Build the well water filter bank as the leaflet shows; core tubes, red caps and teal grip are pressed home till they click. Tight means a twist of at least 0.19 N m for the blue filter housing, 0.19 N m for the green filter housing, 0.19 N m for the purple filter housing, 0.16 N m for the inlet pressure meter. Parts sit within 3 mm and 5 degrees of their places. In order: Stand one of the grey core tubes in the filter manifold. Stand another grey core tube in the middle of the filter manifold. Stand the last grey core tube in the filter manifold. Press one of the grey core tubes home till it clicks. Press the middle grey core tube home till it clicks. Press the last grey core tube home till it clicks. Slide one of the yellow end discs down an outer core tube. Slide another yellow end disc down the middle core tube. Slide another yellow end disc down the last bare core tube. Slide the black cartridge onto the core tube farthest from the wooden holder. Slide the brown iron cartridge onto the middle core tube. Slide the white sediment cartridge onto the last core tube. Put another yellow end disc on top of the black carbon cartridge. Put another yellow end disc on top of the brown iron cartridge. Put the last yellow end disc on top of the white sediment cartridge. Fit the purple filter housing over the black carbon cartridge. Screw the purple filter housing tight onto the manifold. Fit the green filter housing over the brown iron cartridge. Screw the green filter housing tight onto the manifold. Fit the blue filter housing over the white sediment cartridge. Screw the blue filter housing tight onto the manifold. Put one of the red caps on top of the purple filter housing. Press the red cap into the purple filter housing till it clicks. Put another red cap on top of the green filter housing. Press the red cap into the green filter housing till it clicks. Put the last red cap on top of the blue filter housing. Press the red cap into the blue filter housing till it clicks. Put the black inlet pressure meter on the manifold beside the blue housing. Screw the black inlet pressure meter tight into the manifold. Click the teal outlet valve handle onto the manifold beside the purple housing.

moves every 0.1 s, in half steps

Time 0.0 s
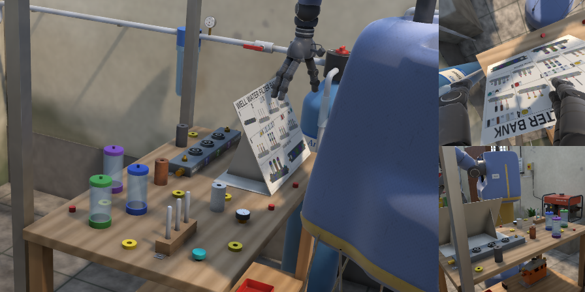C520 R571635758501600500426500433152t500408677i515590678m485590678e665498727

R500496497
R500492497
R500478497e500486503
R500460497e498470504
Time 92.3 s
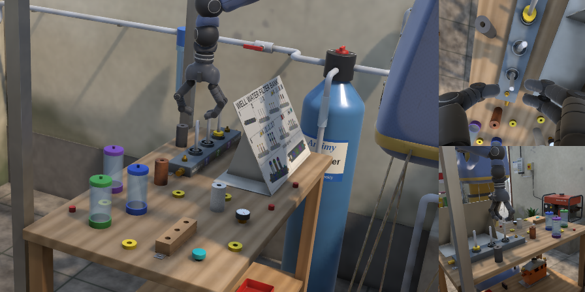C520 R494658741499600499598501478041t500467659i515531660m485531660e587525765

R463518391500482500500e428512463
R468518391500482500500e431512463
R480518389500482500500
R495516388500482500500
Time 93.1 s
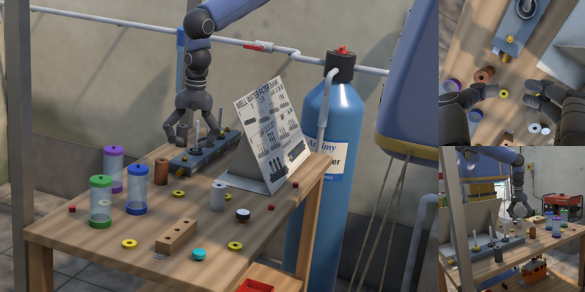C520 R491668694499600500600501506041t500467659i515531660m485531660e566530753

R577514427500484500500
R577516439500486500500
R572520445499490499500
R566528448499490499500e499520499
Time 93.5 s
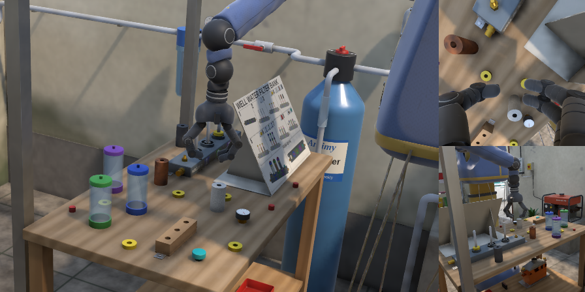C520 R507671680499600500599501516041t500467659i515531660m485531660e566534753

R556542455499490499500e492528491
R538564465500490500500e492550488
R528572486500492500500e500552494
R522562507e514540506
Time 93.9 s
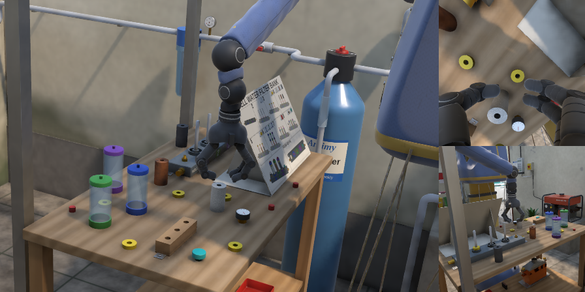C520 R515682673499600500597501523041t500467659i515531660m485531660e564542751

R516542518500498500500e519532509
R512530510e514524506
R504520502
R500510497
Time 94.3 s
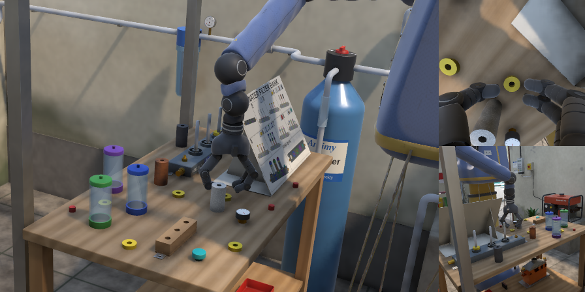C520 R518692676500600500597500524041t500467659i515531660m485531660e566547752

R500504497
hold
hold
hold
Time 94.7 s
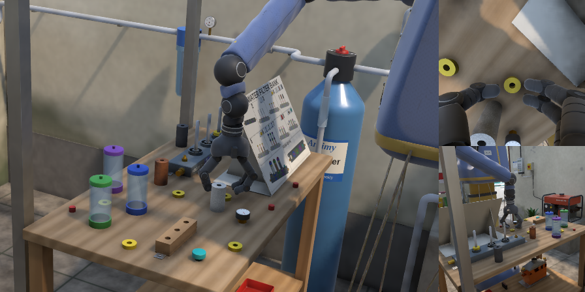C520 R518693676500600500597500524041t500467659i515531660m485531660e567547752

R500508497t500501500m500499500
R500520497t500503499i500498500m500498499
R502528496t500501500i500499500m500499500
R502526496t500503499i500498499m500498499
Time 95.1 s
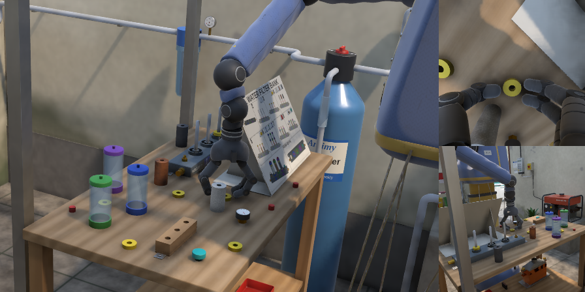C520 R518697675500600500597500524038t500469658i515530660m485530660e566550751

R501516499t500504500i500495500m500495500
R501506499
Rt500503500
Rt500503500i500496501m500496501
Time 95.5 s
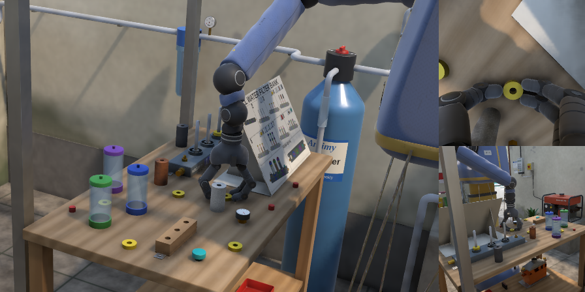C520 R518699675500600500597500524030t500473658i515526659m485525659e566552751

Ri500496501m500496501
Rt500498500i500496501
Rt500499500i500501501m500500501
Rt500501499i500500499m500499500
Rt500505498i500499499m500499499
hold
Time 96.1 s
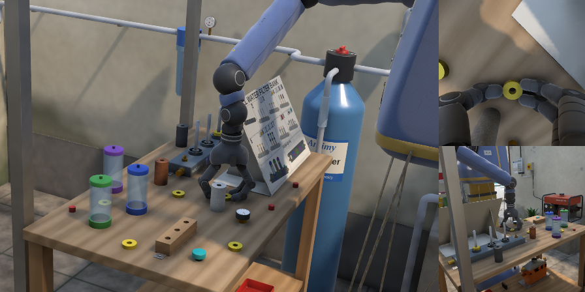C520 R518699675500600500597500524028t500473658i515523659m485524659e566552751

R501500499t500504499i500497500m500497500
R501488499
R500472500
R493452504500504500500t500504499m500496499
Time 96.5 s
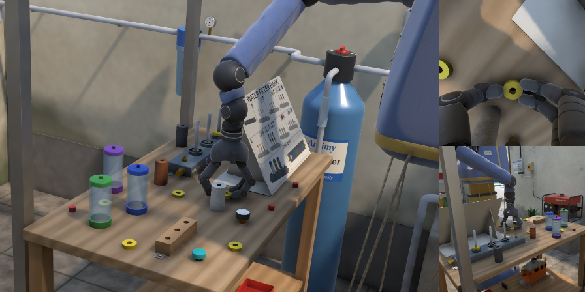C520 R518696676500600500597500524027t500474658i515523660m485523660e567550751

R483438510500508500500i500497499e505456512
R468436521500510500500e504452510
R456442532501510499500e507464510
R449454539501512499500e504470507
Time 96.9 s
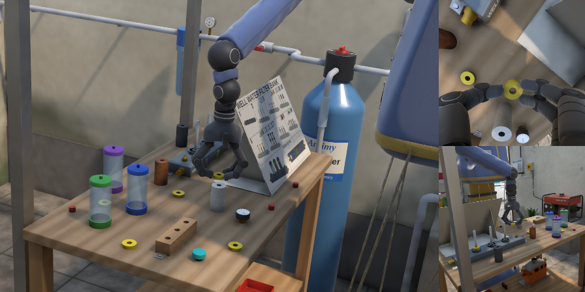C520 R512685681500600500598501518026t500474658i515523660m485523660e567542753

R446462541500512500500
R448466544500512500500
R452466549500514500500
R458464555501514501500
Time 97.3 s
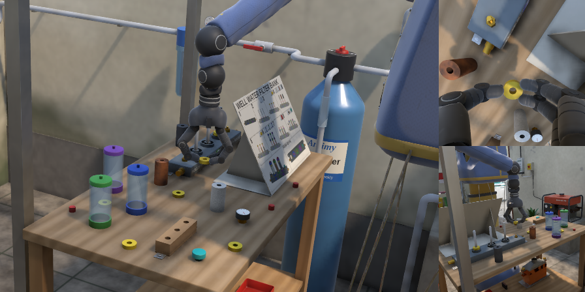C520 R499676692500600499600500506026t500474658i515523660m485523660e569536755

R468464557501514501500
R477462564500516500500
R484460569500516500500
R491456579501518501500e534472523
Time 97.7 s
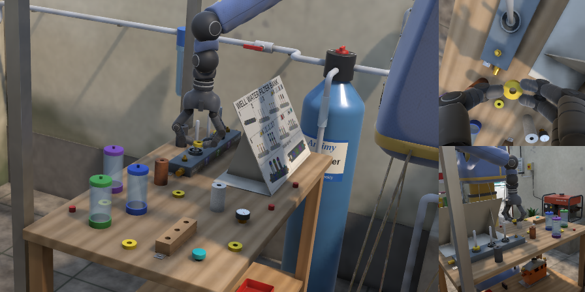C520 R495669707499600499600501495026t500474658i515523660m485523660e574532758

R497452586503520500500
R506450592501522499500
R511450595500522500500
R515452594500520500500
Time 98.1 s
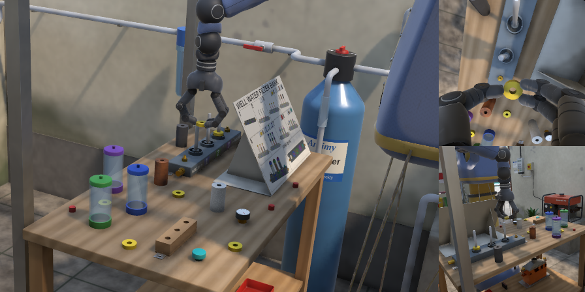C520 R496659727499600500598501479026t500474658i515523660m485523660e585526764

R515450597501520499500e548476524
R517454596501520499500e544478519
R515460597501518501500e547484519
R518476597501516501500e542494516
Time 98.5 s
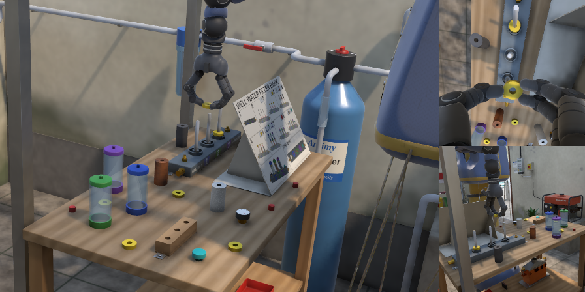C520 R500652746499600500595501467026t500474658i515523660m485523660e596521769

R517488596501514499500
R511520566501510499500
R504544529
R501542504503502500500
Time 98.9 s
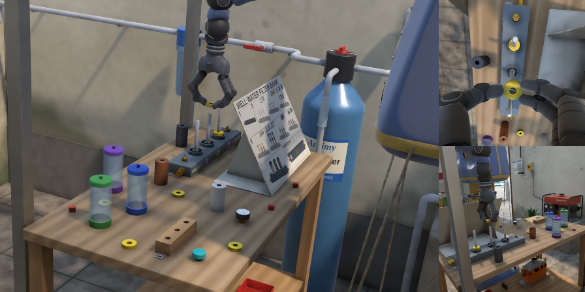C520 R502657761500600500592500460026t500474658i515523660m485523660e600523770

R500526497
R500510494
R503504494500500500500
hold
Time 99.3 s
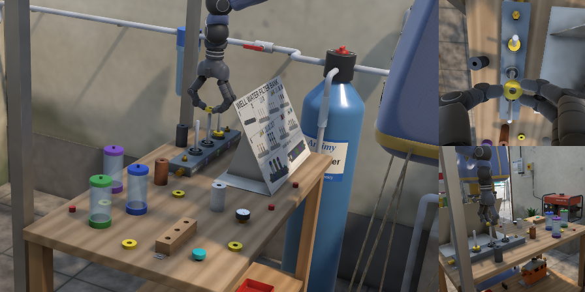C520 R502659760500600500592500460026t500474658i515523660m485523660e599525770

hold
R500498497
hold
hold
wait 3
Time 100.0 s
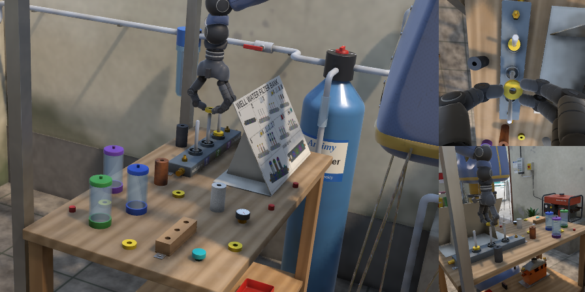C520 R502660760500600500592500460026t500474658i515523660m485523660e599525770

R499500499
R499502499
R499506499
R500506497
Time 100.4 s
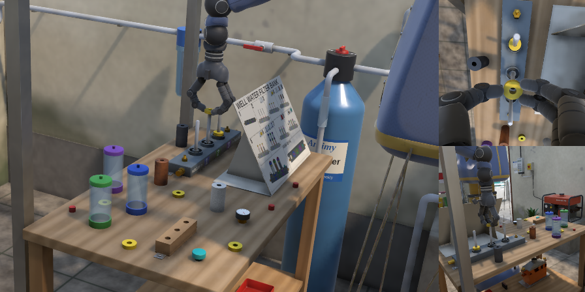C520 R502661761500600500592500460026t500474658i515523660m485523660e598526770

R500506497
R501506499
R501506499
R502504496
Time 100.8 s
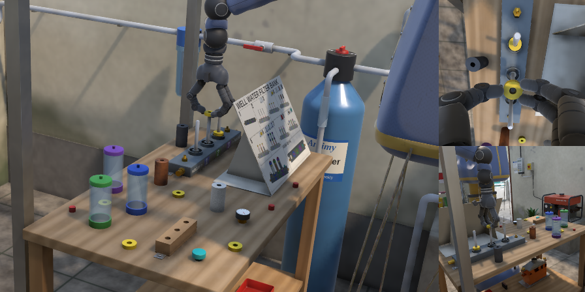C520 R502663761500600500592500460026t500474658i515523660m485523660e598527770

R502500496
hold
hold
R500516497
R500538497
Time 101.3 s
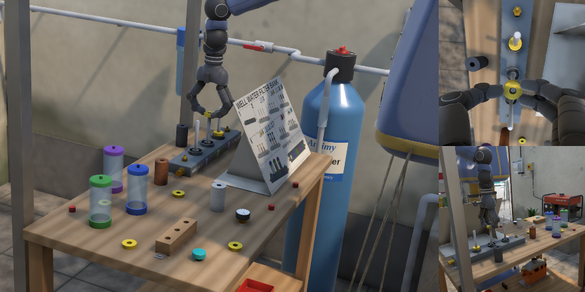C520 R502665761500600500592500460026t500474658i515523660m485523660e598528770

R503554497t500503500i500496499m500496498
R500558497e481530491
R500560497
R500556497
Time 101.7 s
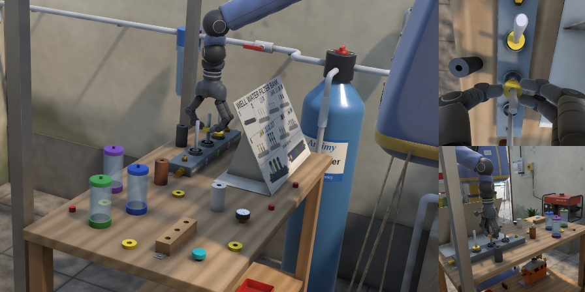C520 R502678761501600500592500460026t500474659i515523660m485523659e594534768

R500548497
R502540496t500503499i500497499m500497499
R500522497t500501500i500499500m500499500
R501508499t500499500i500501500m500501500
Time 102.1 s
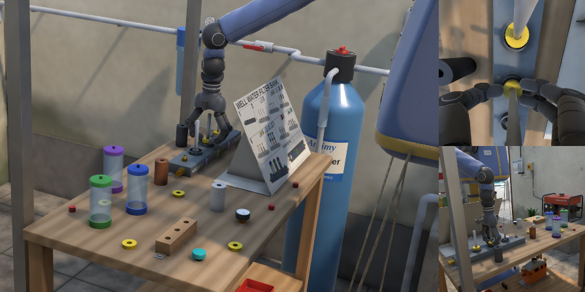C520 R502687761500600500592500460027t500474659i515523660m485523660e592540767

Rt500498500i500502500m500502500
Rt500496500i500504500m500503500
Rt500495500i500505500m500505500
Rt500495500i500506500m500505500
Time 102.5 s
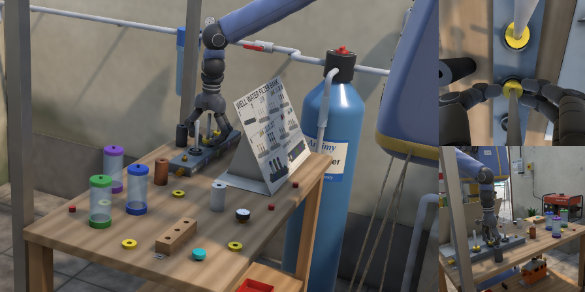C520 R502687761500600500592500460033t500471659i515526660m485526660e592540767

Rt500495500i500505500m500504500
Rt500499499i500505500
R502494496
R500478497t500501500
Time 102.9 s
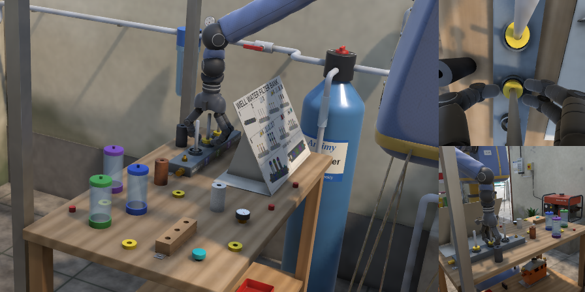C520 R502687761500600500592500460041t500467658i515532660m485530660e592540767

R500460497i500499500
R501446499
R503444497
R501442499
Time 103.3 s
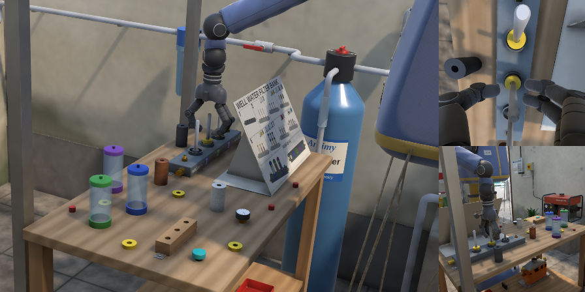C520 R502677761500600500592500460040t500468659i515531660m485530660e595535768

R503444497e503472503
R502446496
R500444497
R500442494
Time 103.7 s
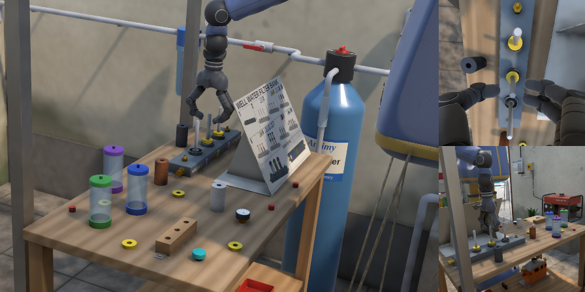C520 R502666761500600500592500460040t500468659i515531660m485530660e597529770

R498448486
R485466457
R473486422500498500500
R466504404501496499500e442508477
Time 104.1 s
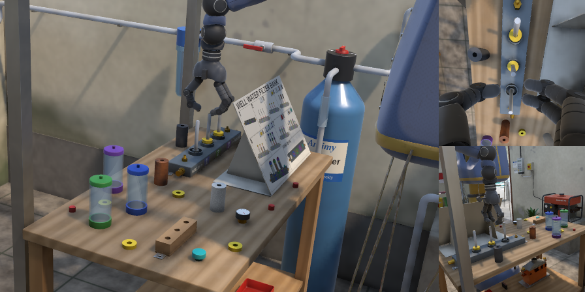C520 R499659752499600500592501460040t500468659i515531660m485530660e595526769

R464514395500496497500e435512470
R464520395500496500500e435520470
R467524398500494500500e435524467
R465520399499494501500e435516464
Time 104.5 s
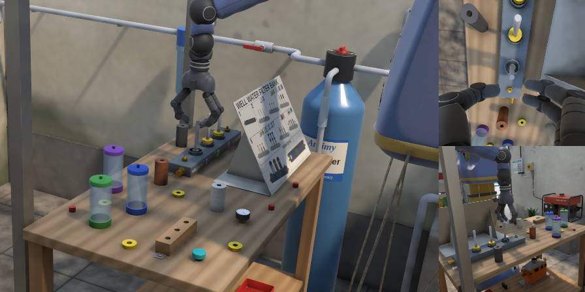C520 R491663734500600501593500463040t500468659i515531660m485530660e581528762

R471528397e437530463
R472522395499496501500e438530462
R475522395500494500500e441524459
R481524393500494500500
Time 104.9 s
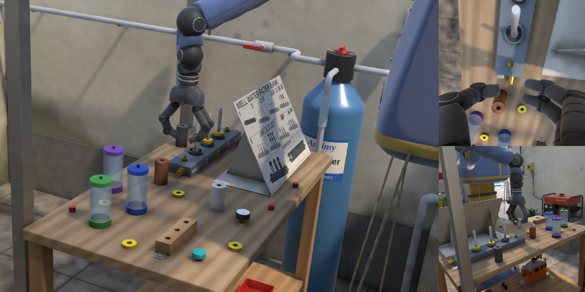C520 R484669710500600500594500467040t500468659i515531660m485530660e568533754

R485524392499496501500
R498524394499496501500
R509528394500496500500
R513540402501496501500e459534461
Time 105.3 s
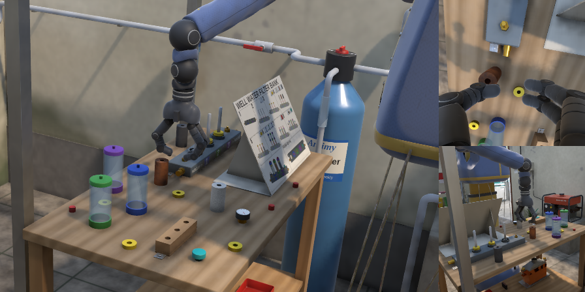C520 R482675687500600500595500470040t500468659i515531660m485530660e557539746

R514554414500496500500e462540461
R511562444
R506558473499498501500
R503544492
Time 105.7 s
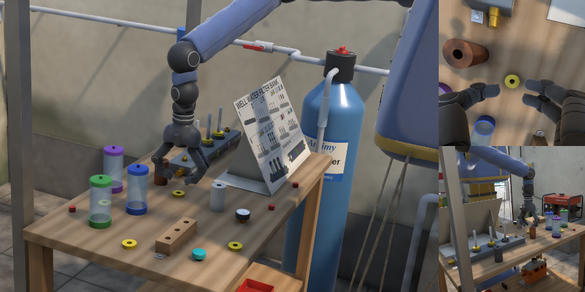C520 R484688675500600500596500472040t500468659i515531660m485530660e551548739

R501526499
R503512497
R502504496
R500500497
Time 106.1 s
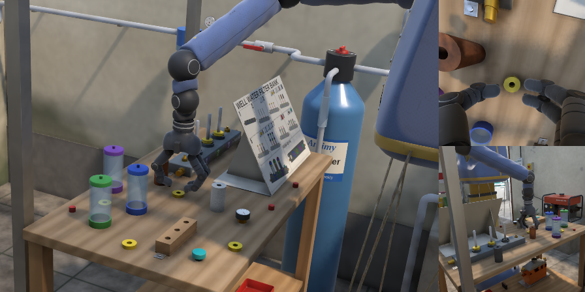C520 R484692675500600500596500472040t500468659i515531660m485530660e551551738

hold
hold
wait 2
R500508497t500503500i500497500m500498500
R500520497t500502499i500499500m500499500
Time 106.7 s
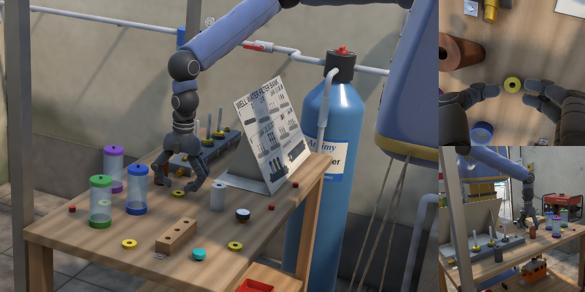C520 R484693675500600500596500472039t500468659i515530660m485530660e551551738

R503528497t500502500i500498500m500498500
R501526499t500501500
R501516499t500502500i500497500m500497500
R500504497t500504500i500495500m500495500
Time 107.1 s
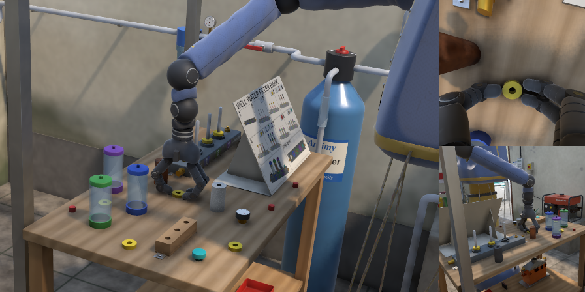C520 R484699675500600500596500472035t500470659i515528660m485528660e551555737

Rt500504500
Rt500504500i500496500m500495500
R501500499t500499500i500496500m500496500
Rt500498500i500501501m500495501
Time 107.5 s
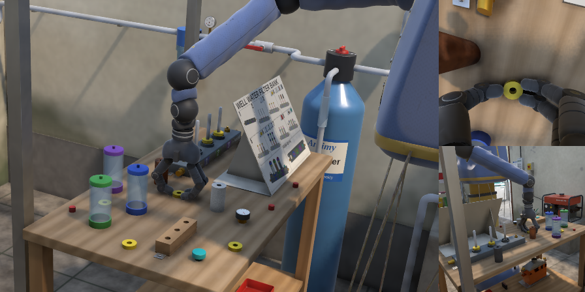C520 R484699675500600500596500472028t500474659i515524660m485523660e551555737

Rt500500499i500499500m500500499
Rt500503499m500500499
Rt500505498i500498499m500500499
hold
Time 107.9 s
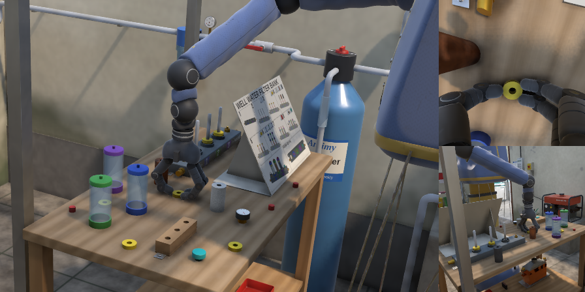C520 R484699675500600500596500472027t500473658i515524659m485523659e551555737

R500496497t500504499i500497500m500497500
R501486499
R501470499i500496499
R501448504m500497499e505470512
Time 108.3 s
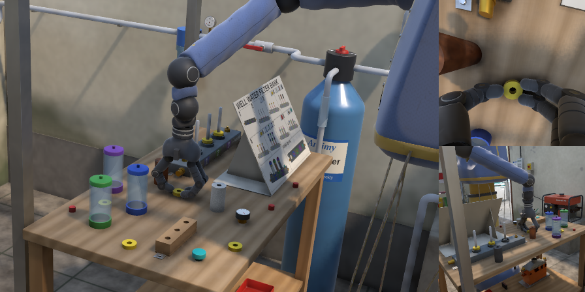C520 R484696675500600500596500472026t500474658i515524660m485522660e551554738

R504432513501502499500t500502499i500497499e506454516
R505422536501504499500t500503499
R509418557499504499500
R511424574499504499500
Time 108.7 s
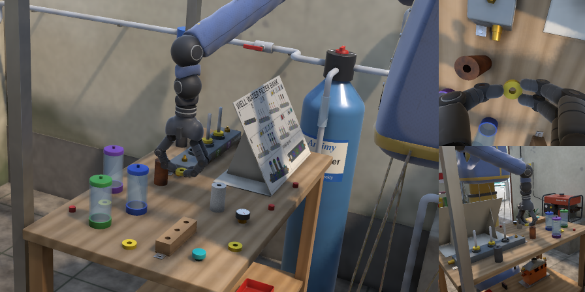C520 R485683680500600501596500470026t500474658i515524660m485522660e556543745

R513434586500506500500t500504499i500496499
R513444591501506499500m500497499e554458545
R513450594501506499500t500503499e553462541
R513454594501506499500i500497499e553472538
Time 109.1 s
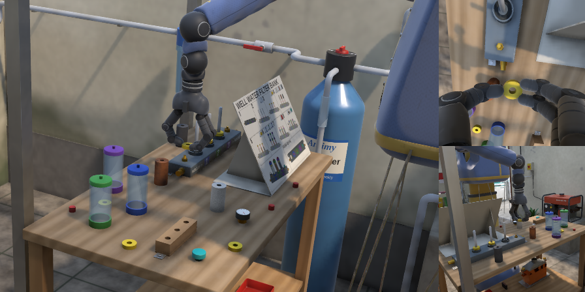C520 R488669702500600500594500466026t500474659i515523660m485522660e568533754

R514456598500506500500m500498499e553476538
R514456598500506500500e554476535
R514456598501506499500e548476529
R514456598e547476528
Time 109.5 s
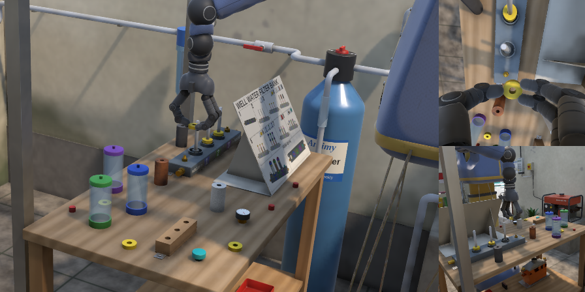C520 R490661720500600500593500463026t500474659i515523660m485522660e580527762

R513462591500504500500e544478525
R508480568e530494516
R505504541e511504506
R505518517e500514500
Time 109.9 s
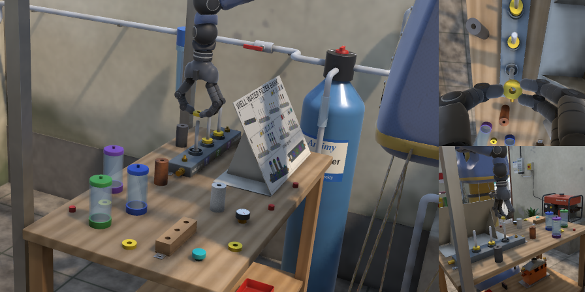C520 R493656738500600499592500460026t500474659i515523660m485522660e587525765

R500512503e496510498
R502514496e493514498
R502506496503500500500e494512500
Re496508501
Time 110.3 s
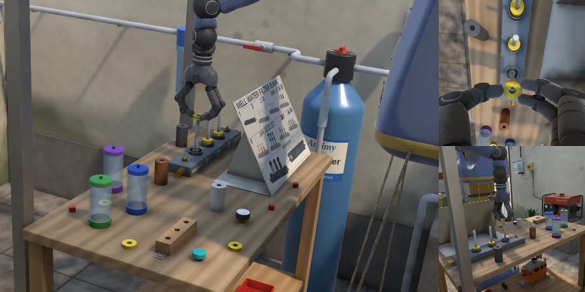C520 R493660740500600500592500460026t500474659i515523660m485522660e587526765

hold
hold
hold
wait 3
R500498497
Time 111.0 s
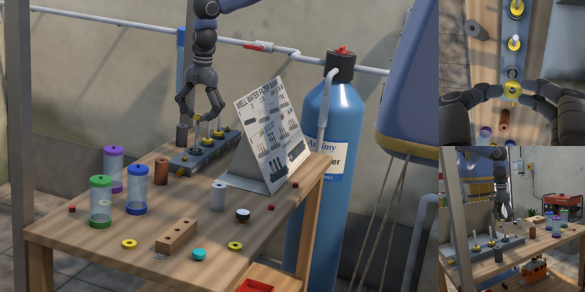C520 R493660739500600500592500460026t500474659i515523660m485522660e587527765

R497498497497500500500
R497502497
R500504497
R502506496
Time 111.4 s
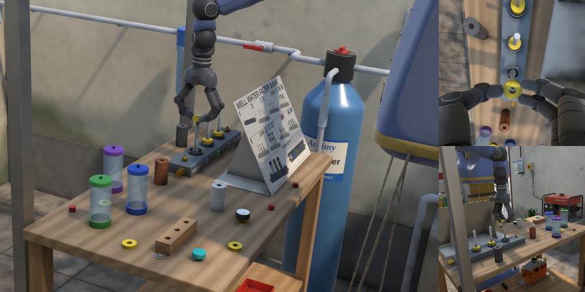C520 R493661739500600499592500460026t500474659i515523660m485522660e587527765

R503506497
R501508499
R501508499
R502506496
